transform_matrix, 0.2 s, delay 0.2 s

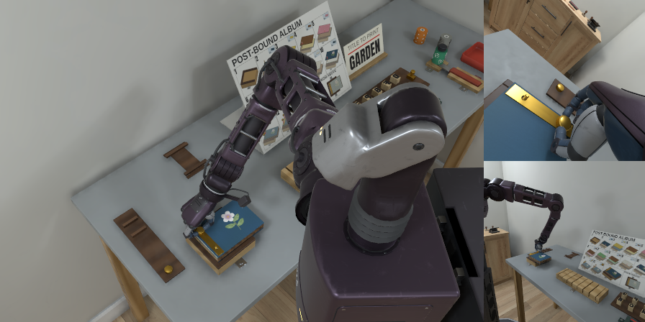R 309 -330 858, 0 0 -100, 81 58 0, 7, tips 14 24 91, 15 51 91, 6 36 56, -9 34 51, -18 33 46. Base. Camera 214 313 1895, -1 -64 -77, -100 2 0
matrix: -0.583 0.813 0.002 0.309 0.813 0.583 0.001 -0.330 -0.001 0.002 -1.000 0.858; gripper: 0.007; thumb: 0.014 0.024 0.091; index: 0.015 0.051 0.091; middle: 0.006 0.036 0.056; ring: -0.009 0.034 0.051; little: -0.018 0.033 0.046
base: 0.000 0.000 0.000

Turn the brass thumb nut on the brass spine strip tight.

matrix: -0.388 0.922 0.001 0.309 0.922 0.388 0.002 -0.331 0.002 0.002 -1.000 0.859; gripper: 0.000; thumb: 0.016 0.034 0.086; index: 0.017 0.042 0.086; middle: 0.006 0.037 0.053; ring: -0.009 0.035 0.048; little: -0.018 0.035 0.043
